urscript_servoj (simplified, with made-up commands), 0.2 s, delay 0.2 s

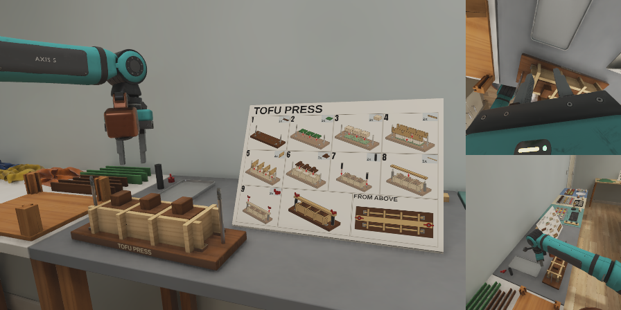R joints 2 -2 98 -4 91 133, 611 -33 1006, -11 -7 -99, 72 -70 -3, 40. Base. Camera 126 -773 1185, 75 63 -22, 63 -77 -7
servoj([0.0294, -0.0389, 1.7036, -0.0775, 1.5801, 2.3146])
rq_move(163)
set_base([0.000, 0.000, 0.0000])

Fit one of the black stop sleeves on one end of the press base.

servoj([-0.0699, 0.0699, 1.5970, -0.0640, 1.5056, 1.8497])
set_base([0.000, 0.000, 0.0001])
